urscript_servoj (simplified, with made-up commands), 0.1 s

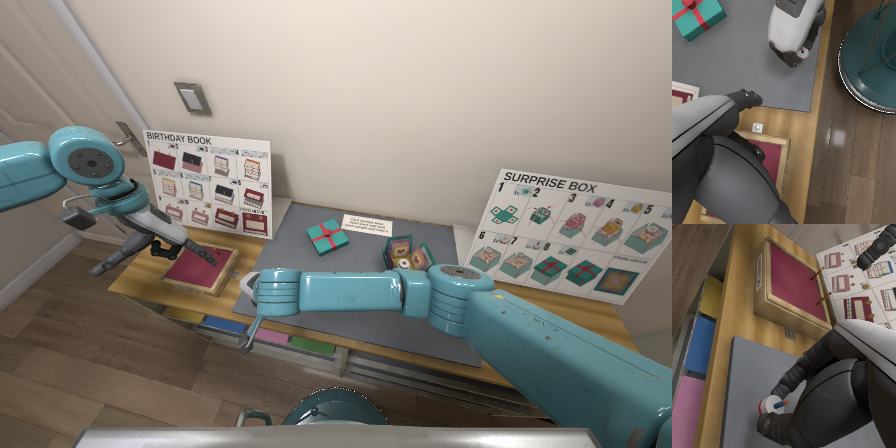R joints 58 -4 -87 93 22 -72 47, 367 172 60, -1 -2 -100, 66 75 -2, 6, tips 15 31 124, 16 61 125, 7 44 67. L joints 101 69 -96 113 95 -89 -9, 377 350 203, -47 44 -76, -40 66 63, 96, tips 17 31 114, 27 -143 97, 5 -40 64. Torso joints 245. Base. Head 0 50. Camera 170 0 594, 64 0 -77, 0 -100 0
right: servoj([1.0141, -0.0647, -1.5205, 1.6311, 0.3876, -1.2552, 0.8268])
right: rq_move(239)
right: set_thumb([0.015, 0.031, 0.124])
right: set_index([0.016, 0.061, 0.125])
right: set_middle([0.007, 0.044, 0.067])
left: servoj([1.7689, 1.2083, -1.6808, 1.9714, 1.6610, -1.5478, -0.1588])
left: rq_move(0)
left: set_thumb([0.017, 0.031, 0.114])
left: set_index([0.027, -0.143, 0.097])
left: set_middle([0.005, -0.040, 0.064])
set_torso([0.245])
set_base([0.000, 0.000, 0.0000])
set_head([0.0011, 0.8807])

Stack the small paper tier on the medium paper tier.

right: servoj([1.0504, 0.0536, -1.4835, 1.7687, 0.4440, -1.2898, 0.8069])
right: rq_move(255)
right: set_thumb([0.017, 0.039, 0.122])
right: set_index([0.017, 0.052, 0.123])
right: set_middle([0.007, 0.044, 0.065])
left: servoj([1.7688, 1.2082, -1.6809, 1.9724, 1.6606, -1.5478, -0.1578])
left: rq_move(1)
left: set_thumb([0.018, 0.032, 0.114])
set_base([0.000, 0.000, 0.0001])
